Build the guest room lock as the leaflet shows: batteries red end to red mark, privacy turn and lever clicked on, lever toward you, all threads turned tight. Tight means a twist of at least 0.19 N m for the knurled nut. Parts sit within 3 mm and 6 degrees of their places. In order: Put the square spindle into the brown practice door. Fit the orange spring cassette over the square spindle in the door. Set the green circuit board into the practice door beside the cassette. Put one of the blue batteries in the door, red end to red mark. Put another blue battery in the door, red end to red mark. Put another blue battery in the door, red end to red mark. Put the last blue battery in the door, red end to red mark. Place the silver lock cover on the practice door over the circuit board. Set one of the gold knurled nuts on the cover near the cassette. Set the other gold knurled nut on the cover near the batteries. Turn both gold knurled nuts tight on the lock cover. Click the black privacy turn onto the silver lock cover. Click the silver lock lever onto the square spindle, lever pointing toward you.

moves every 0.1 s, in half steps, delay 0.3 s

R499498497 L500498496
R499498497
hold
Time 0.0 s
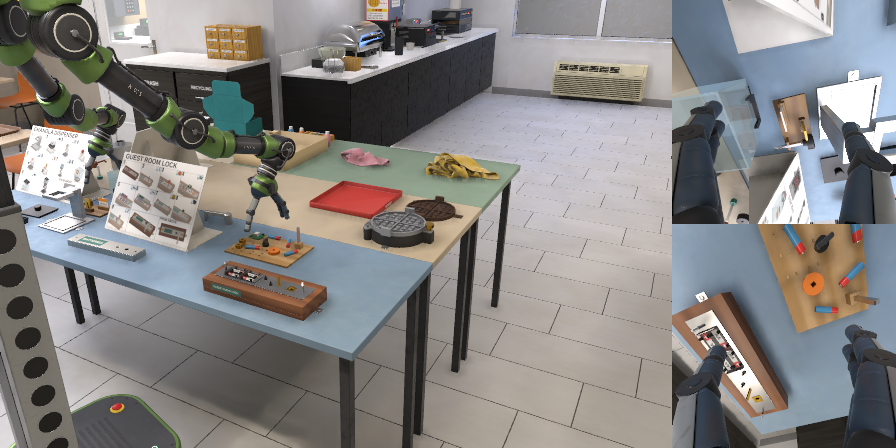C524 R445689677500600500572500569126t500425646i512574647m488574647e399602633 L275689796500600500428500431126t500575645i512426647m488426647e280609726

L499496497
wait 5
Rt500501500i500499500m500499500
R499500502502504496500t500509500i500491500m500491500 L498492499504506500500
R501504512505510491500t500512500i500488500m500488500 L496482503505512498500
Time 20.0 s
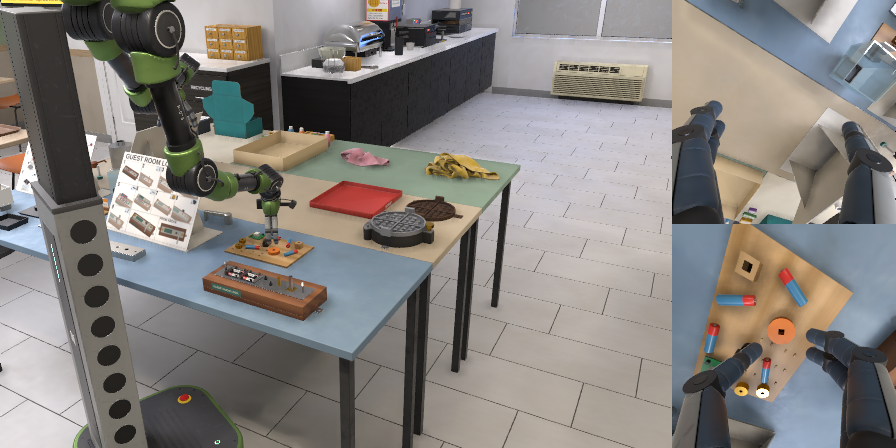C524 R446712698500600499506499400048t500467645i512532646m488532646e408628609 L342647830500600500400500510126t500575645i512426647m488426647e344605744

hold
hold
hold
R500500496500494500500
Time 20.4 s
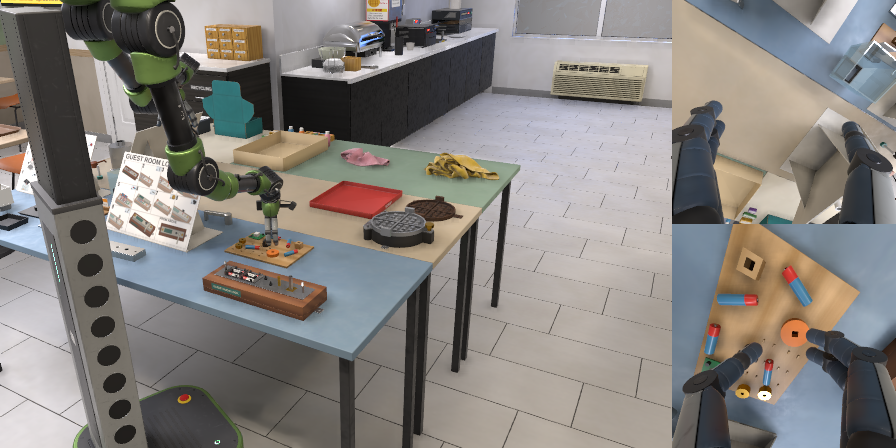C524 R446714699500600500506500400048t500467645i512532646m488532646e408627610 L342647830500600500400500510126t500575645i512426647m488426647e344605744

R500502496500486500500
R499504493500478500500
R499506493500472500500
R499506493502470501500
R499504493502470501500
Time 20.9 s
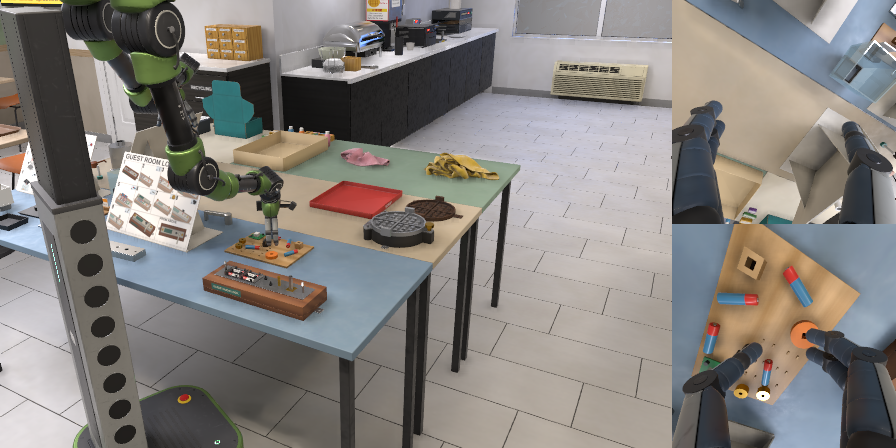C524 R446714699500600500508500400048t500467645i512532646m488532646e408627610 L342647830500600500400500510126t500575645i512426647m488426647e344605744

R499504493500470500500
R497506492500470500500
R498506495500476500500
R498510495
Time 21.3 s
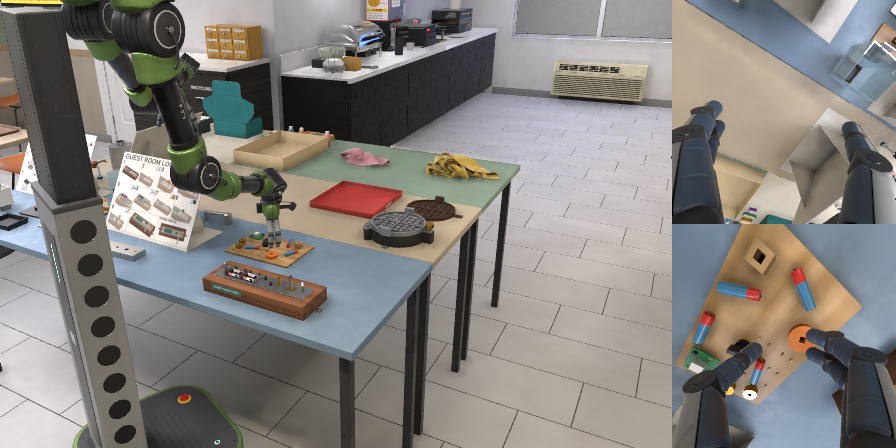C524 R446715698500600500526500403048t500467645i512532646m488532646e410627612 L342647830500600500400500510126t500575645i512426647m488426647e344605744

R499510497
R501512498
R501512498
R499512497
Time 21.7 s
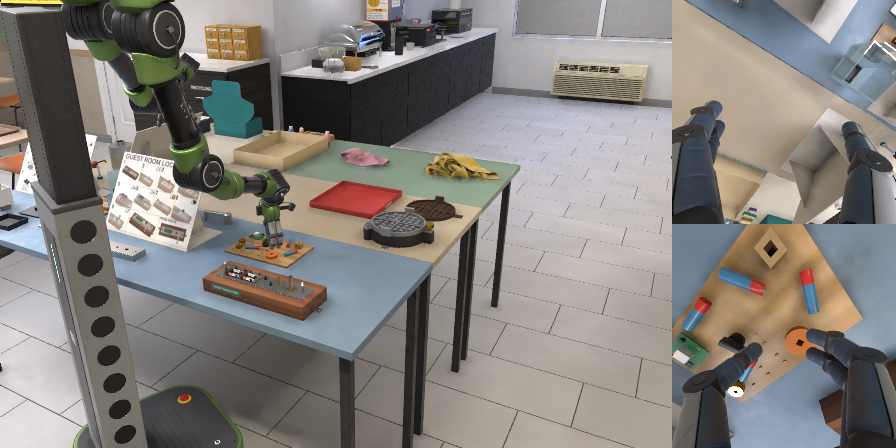C524 R446717697500600500539500408048t500467645i512532646m488532646e411626613 L342647830500600500400500510126t500575645i512426647m488426647e344605744

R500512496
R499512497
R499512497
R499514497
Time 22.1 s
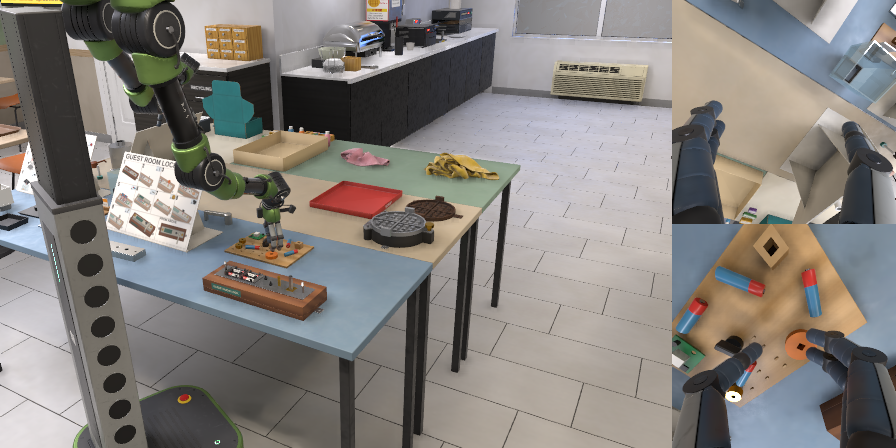C524 R446719697500600500540500408048t500467645i512532646m488532646e412626614 L342647830500600500400500510126t500575645i512426647m488426647e344605744

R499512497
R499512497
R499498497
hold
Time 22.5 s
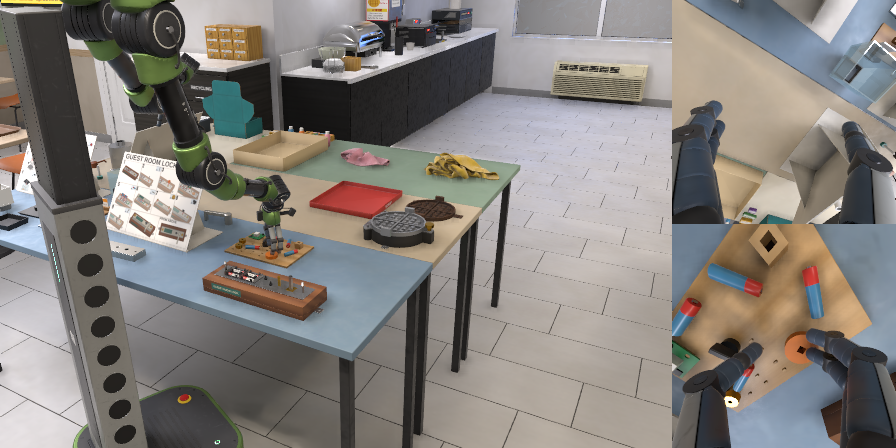C524 R446721697500600500540500408048t500467645i512532646m488532646e412626615 L342647830500600500400500510126t500575645i512426647m488426647e344605744

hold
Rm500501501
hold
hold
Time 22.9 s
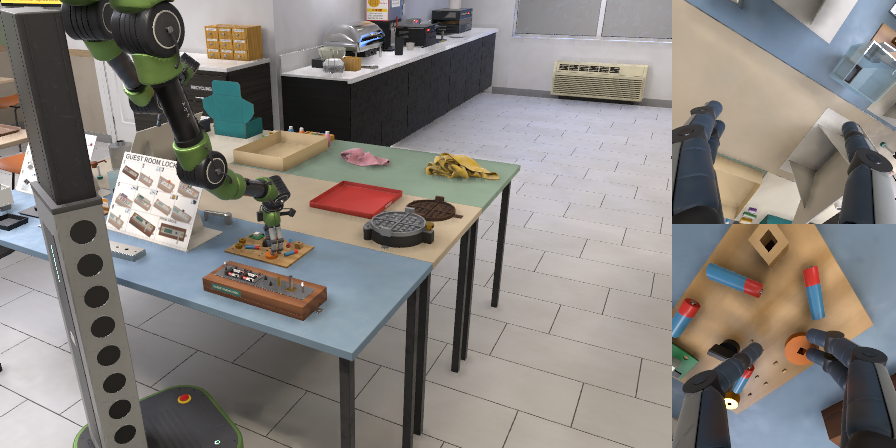C524 R446722697500600500540500408048t500467645i512532646m488532646e413625616 L342647830500600500400500510126t500575645i512426647m488426647e344605744

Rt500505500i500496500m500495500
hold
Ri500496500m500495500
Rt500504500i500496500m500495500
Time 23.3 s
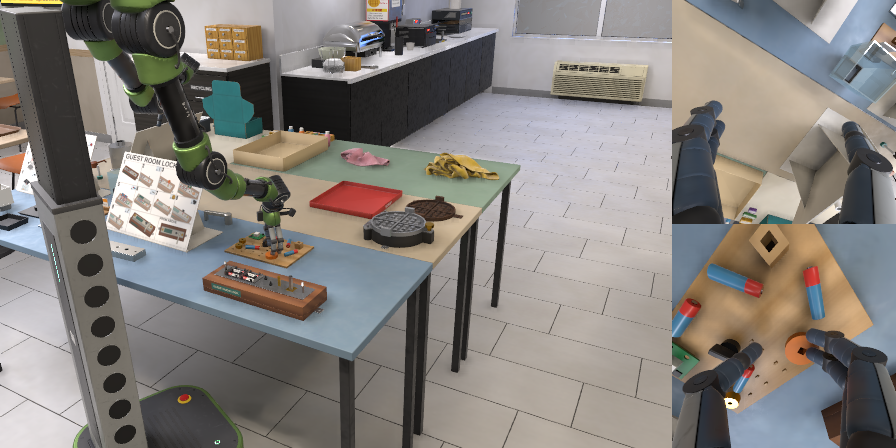C524 R446722697500600500540500408048t500467645i512532646m488532647e413625616 L342647830500600500400500510126t500575645i512426647m488426647e344605744

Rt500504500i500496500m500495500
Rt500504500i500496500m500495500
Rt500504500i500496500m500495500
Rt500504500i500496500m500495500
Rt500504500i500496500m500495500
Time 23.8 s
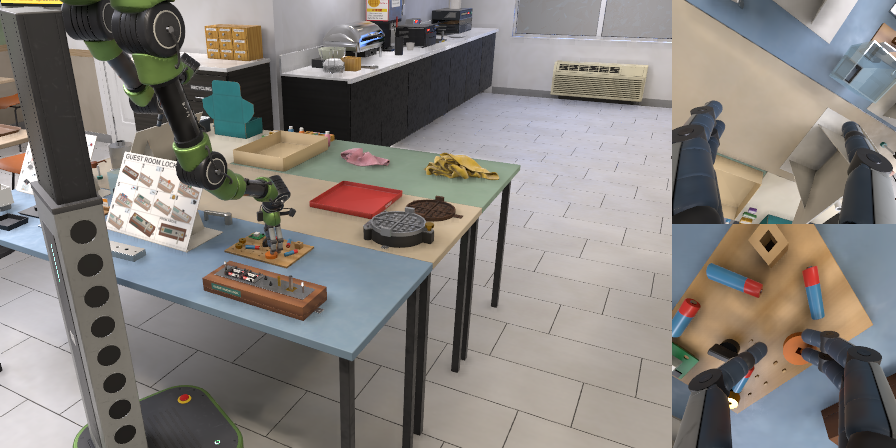C524 R446722697500600500540500408036t500473645i512527646m488526647e413625616 L342647830500600500400500510126t500575645i512426647m488426647e344605744

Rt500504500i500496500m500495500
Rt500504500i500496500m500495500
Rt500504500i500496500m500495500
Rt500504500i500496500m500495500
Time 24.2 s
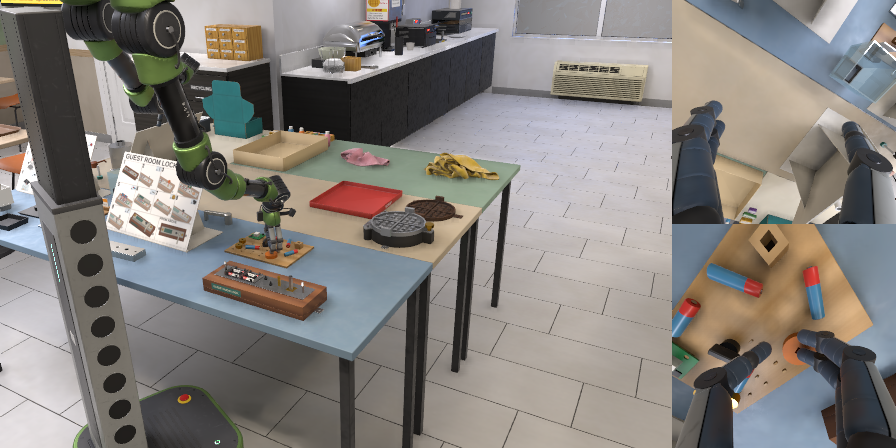C524 R446722697500600500540500408026t500478645i512522646m488521646e413625616 L342647830500600500400500510126t500575645i512426647m488426647e344605744

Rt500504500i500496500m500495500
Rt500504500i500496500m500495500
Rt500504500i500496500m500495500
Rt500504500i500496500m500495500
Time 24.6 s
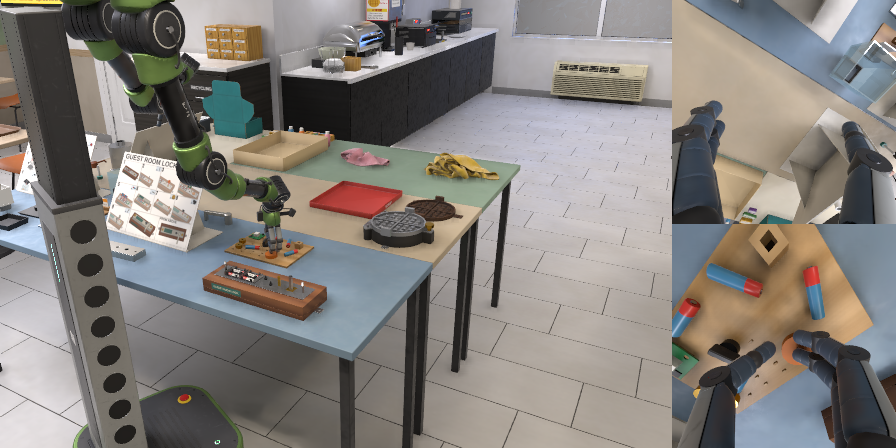C524 R446722697500600500540500408018t500482645i512518646m488516647e413625616 L342647830500600500400500510126t500575645i512426647m488426647e344605744

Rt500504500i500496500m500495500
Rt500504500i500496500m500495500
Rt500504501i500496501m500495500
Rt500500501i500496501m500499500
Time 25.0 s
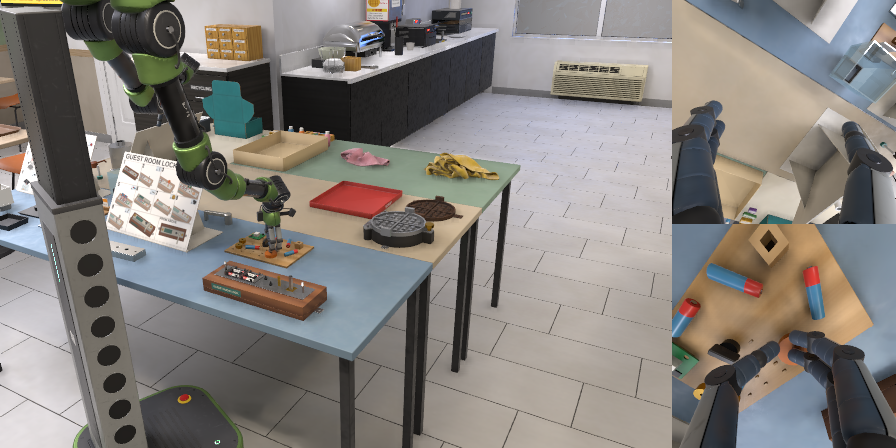C524 R446722697500600500540500408008t500487645i512514646m488510647e413625616 L342647830500600500400500510126t500575645i512426647m488426647e344605744

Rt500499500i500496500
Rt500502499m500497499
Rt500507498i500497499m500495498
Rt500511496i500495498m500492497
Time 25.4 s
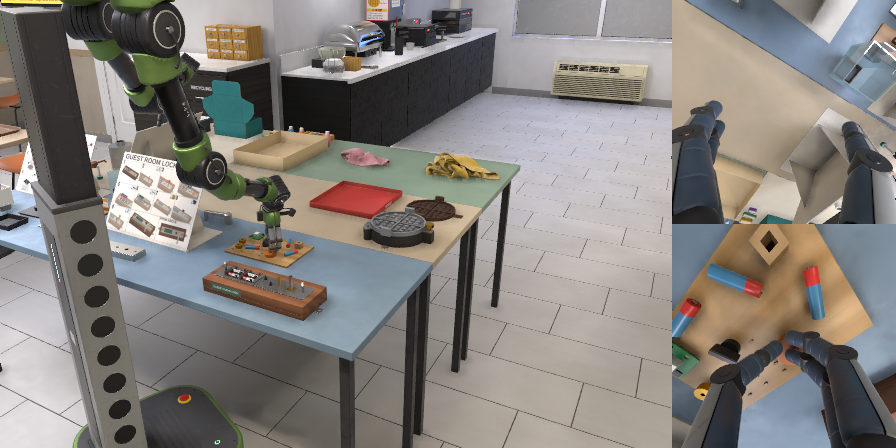C524 R446722697500600500540500408002t500490646i512509647m488508648e413625616 L342647830500600500400500510126t500575645i512426647m488426647e344605744

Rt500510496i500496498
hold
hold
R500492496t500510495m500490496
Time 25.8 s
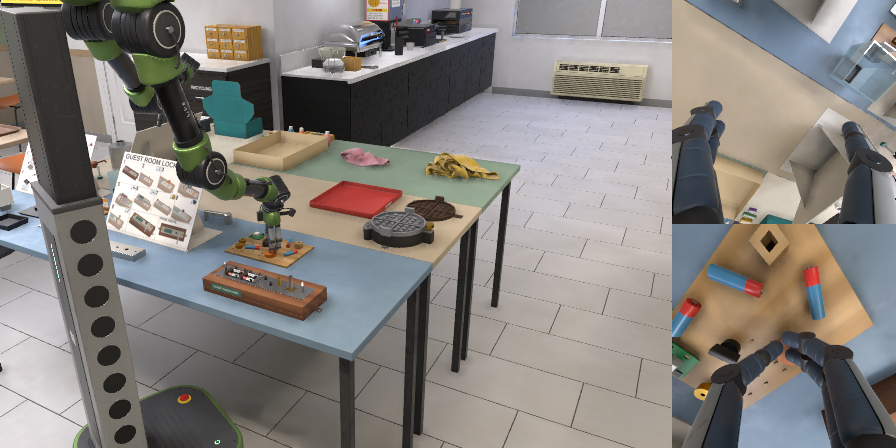C524 R446722697500600500540500408000t500491646i512505646m488508648e413625616 L342647830500600500400500510126t500575645i512426647m488426647e344605744

R500486496500498500500t500509496m500491496
R497482494500486500500t500501498i500507501m500498498
R494480490500474500500t500486500i500519502m500512498
R491480486500466500500t500478500i500525502m500516498
R491480486502462501500t500476501i500523501m500523500
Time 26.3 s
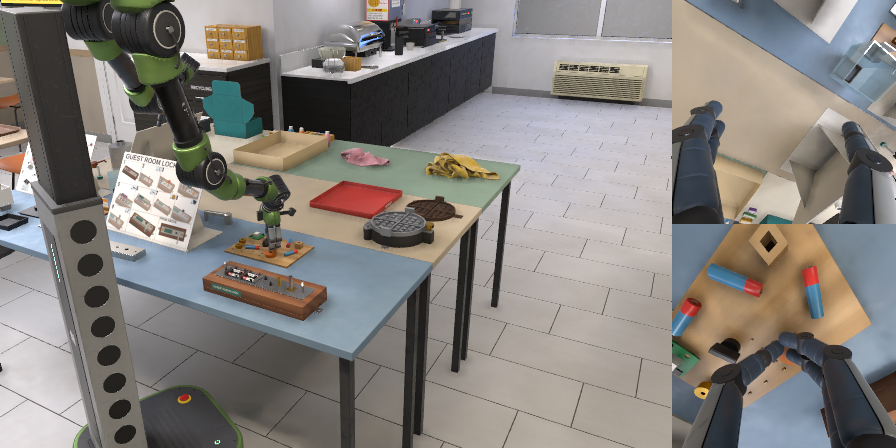C524 R446721697500600500540500408000t500492646i512503645m488509648e412626615 L342647830500600500400500510126t500575645i512426647m488426647e344605744

R491482486502460501500t500485500i500515500m500516500
R491484486499462502500
R494488490500474500500
Rt500499500
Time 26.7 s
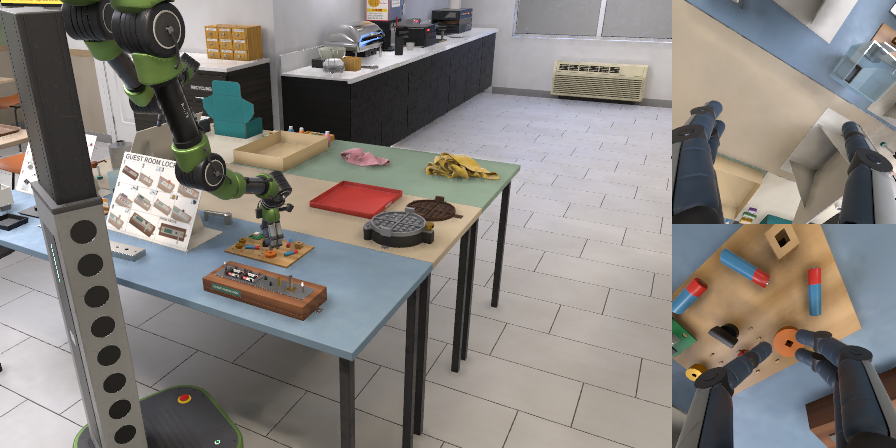C524 R445718696500600500553500415025t500478645i512521647m488519646e412626614 L342647830500600500400500510126t500575645i512426647m488426647e344605744

R497496496500496500500
R499498497
hold
hold
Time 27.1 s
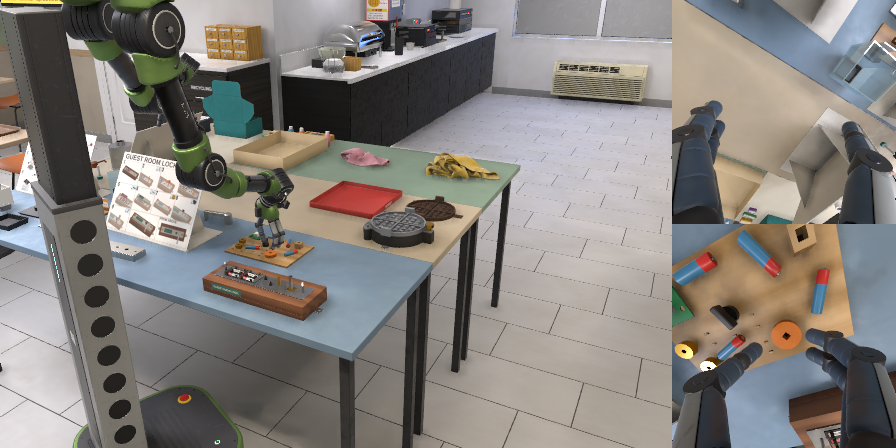C524 R444716694500600500568500427047t500467645i512532646m488532647e412626614 L342647830500600500400500510126t500575645i512426647m488426647e344605744

hold
R500500496500504500500
R501502494500510500500
R501506494500512500500
R501510494
R500512496
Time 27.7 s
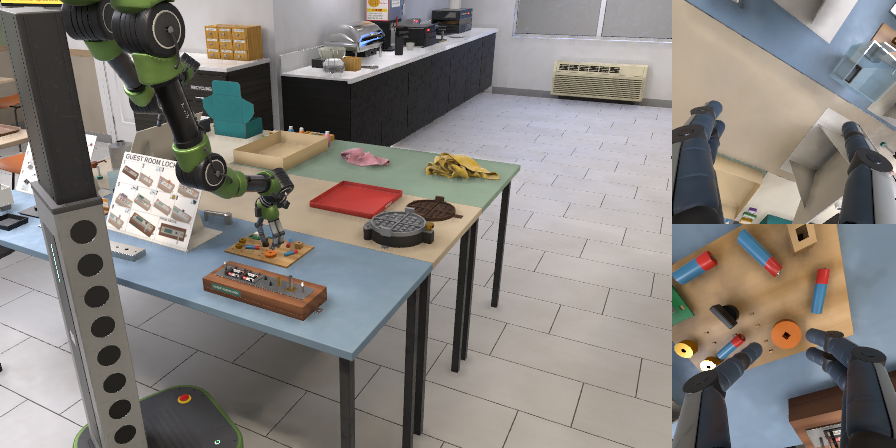C524 R444716694500600500568500427048t500467645i512532646m488532647e412626614 L342647830500600500400500510126t500575645i512426647m488426647e344605744

R499512497
R499512497
R499512497
R499514497
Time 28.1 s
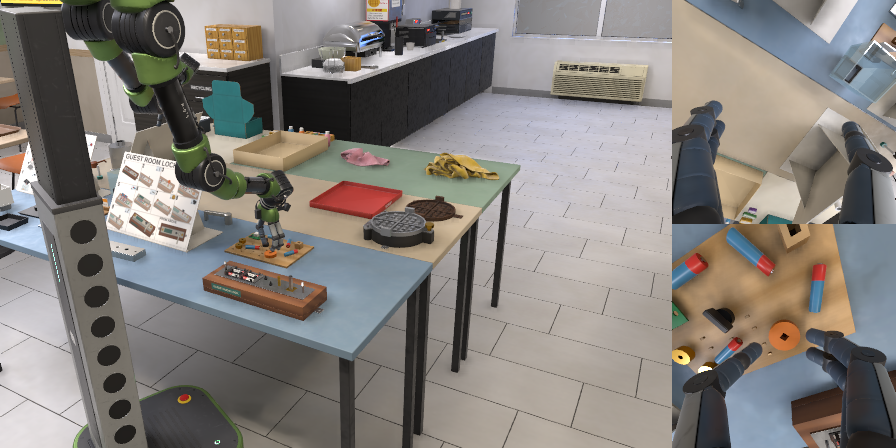C524 R444717694500600500565500424048t500467645i512532646m488532647e412626614 L342647830500600500400500510126t500575645i512426647m488426647e344605744

R499512497
R499512497
R499512497
R501512498
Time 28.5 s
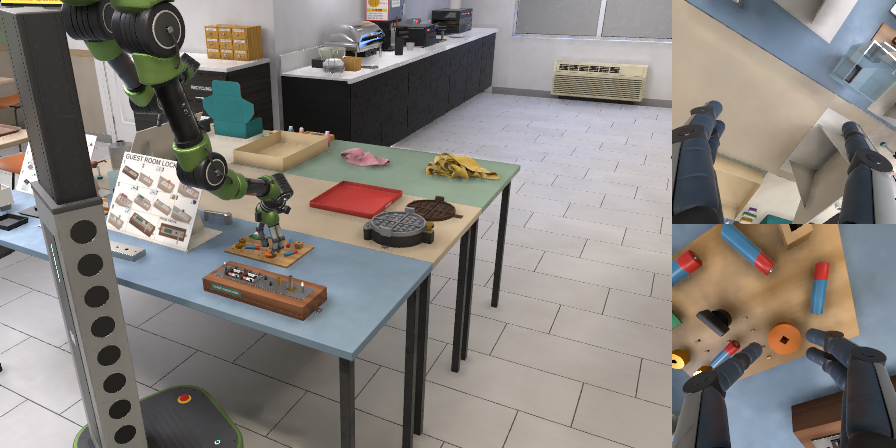C524 R444720694500600500565500424048t500467645i512532646m488532647e413626615 L342647830500600500400500510126t500575645i512426647m488426647e344605744

R499512497
R501512498
R499510497
R499506497
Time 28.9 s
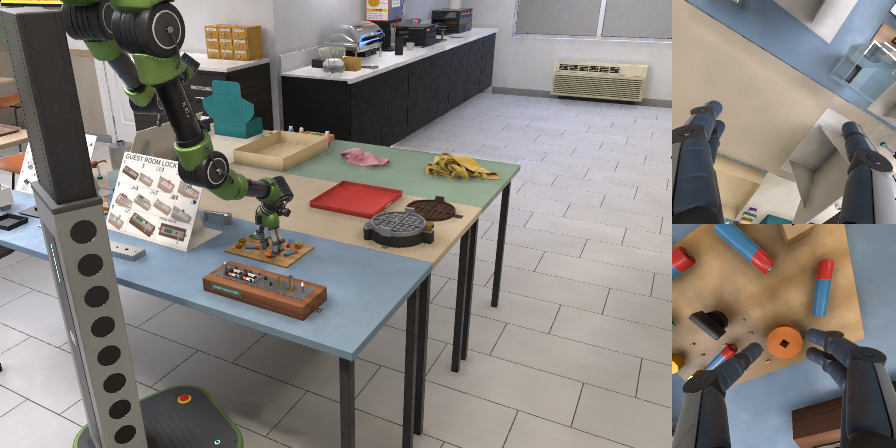C524 R444722694500600500565500424048t500467645i512532646m488532647e414625616 L342647830500600500400500510126t500575645i512426647m488426647e344605744

R499502497
hold
R499502497
hold
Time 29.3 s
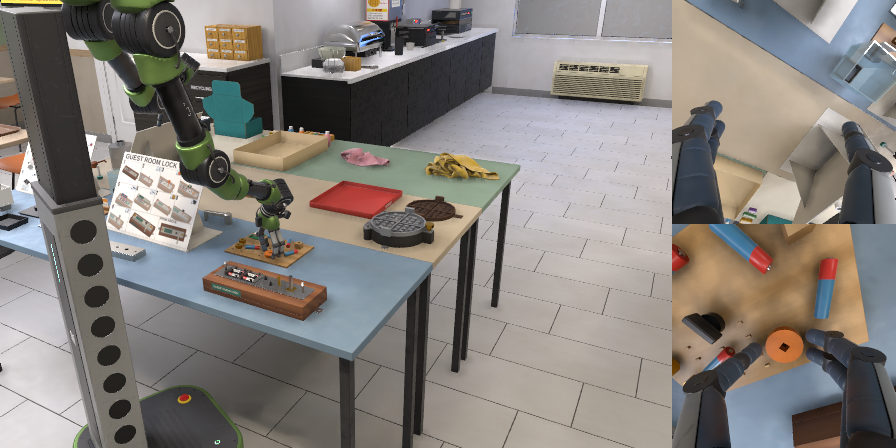C524 R444724694500600500565500424048t500467645i512532646m488532647e414625617 L342647830500600500400500510126t500575645i512426647m488426647e344605744

R499504497
R499498497
hold
hold
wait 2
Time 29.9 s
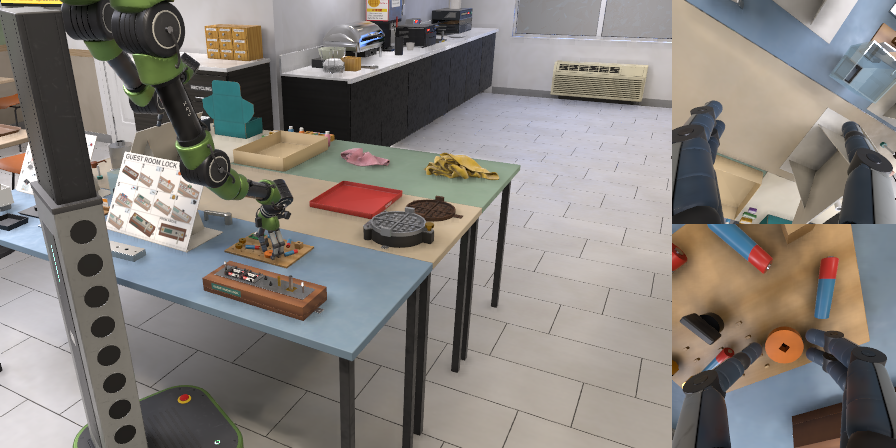C524 R444724693500600500565500424048t500467645i512532646m488532646e415625617 L342647830500600500400500510126t500575645i512426647m488426647e344605744

hold
Rt500505500i500495500m500495500
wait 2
Rt500505500i500496500m500495500
Rt500505500i500496500m500495500
Rt500502500i500496500
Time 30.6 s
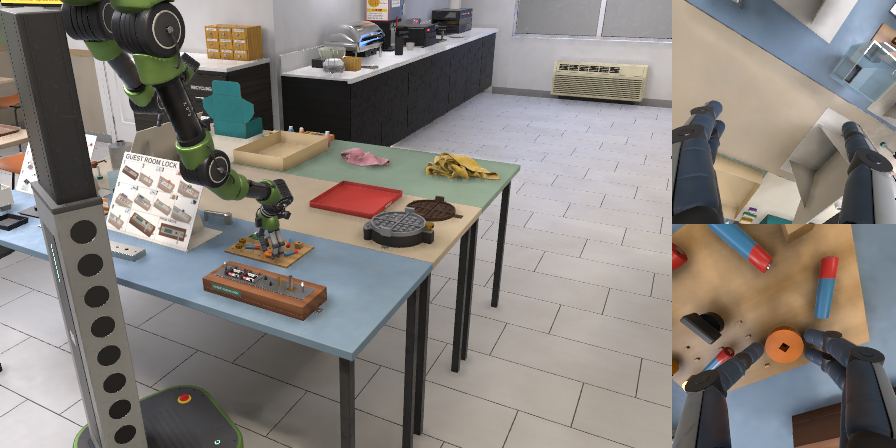C524 R444724693500600500565500424042t500470645i512529646m488529646e414625617 L342647830500600500400500510126t500575645i512426647m488426647e344605744

Rt500502500i500499500m500499500
Rt500506498i500496499m500496499
Rt500511497i500493498m500493498
Ri500492498m500492498
Rt500511497i500491498m500491498
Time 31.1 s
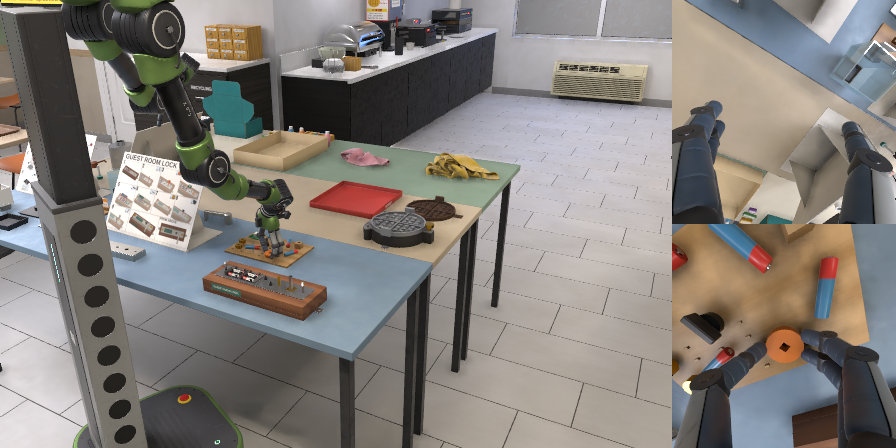C524 R444724693500600500565500424037t500472646i512526647m488526647e414625617 L342647830500600500400500510126t500575645i512426647m488426647e344605744

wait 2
R501488498
R501476494
R507460479500502500500
R512448455500506500500
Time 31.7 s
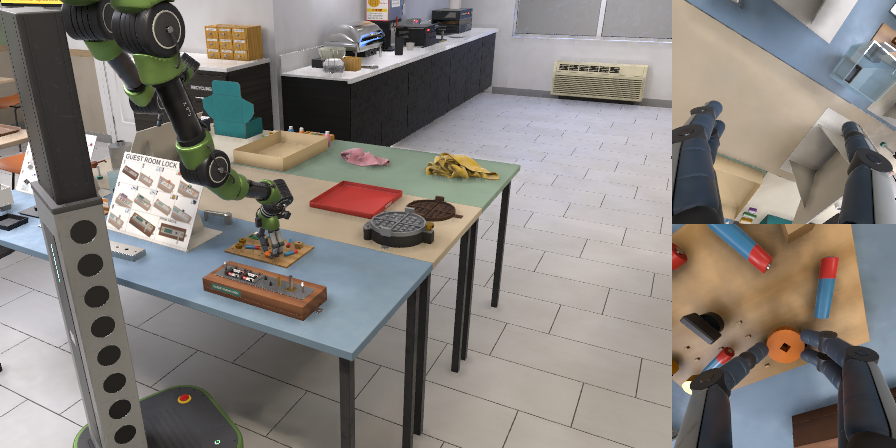C524 R444724693500600500565500424034t500474645i512526646m488525647e414625617 L342647830500600500400500510126t500575645i512426647m488426647e344605744

R522440423500514500500
R530438394500520500500
R537440373500526500500
R540442361498532499500
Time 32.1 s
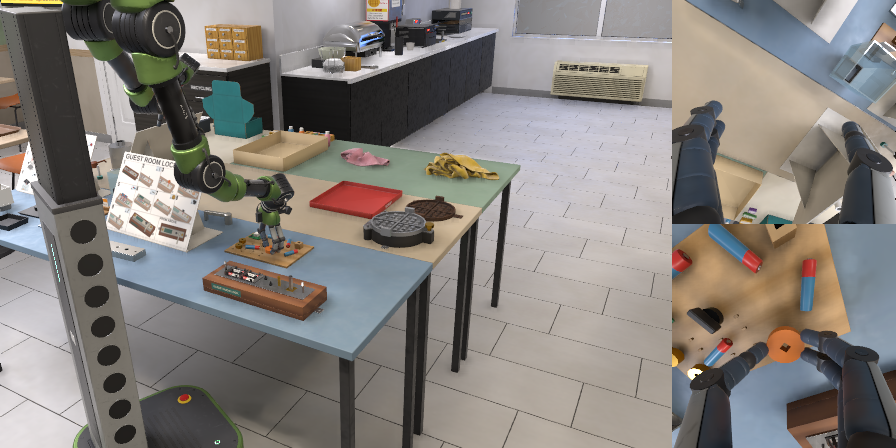C524 R445718689500600500563500422034t500474645i512526646m488525647e412627612 L342647830500600500400500510126t500575645i512426647m488426647e344605744

R541448355498536499500
R542452353497538501500
R543458351497538501500
R545462352498536499500
